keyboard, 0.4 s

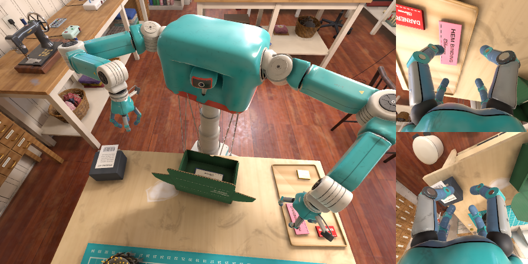R -290 560 447, -8 98 -15, 33 -12 -94, 43, tips 0 -28 123, 28 0 123, 0 28 123, -28 0 123. L 331 697 147, 0 100 1, -54 1 -84, 86, tips 0 49 123, 49 0 123, 0 -49 123, -50 0 123. Base. Camera 1683, -2 81 58, 100 2 0

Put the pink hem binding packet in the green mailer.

R> x1 L> d33 f39 s21 e8 x1
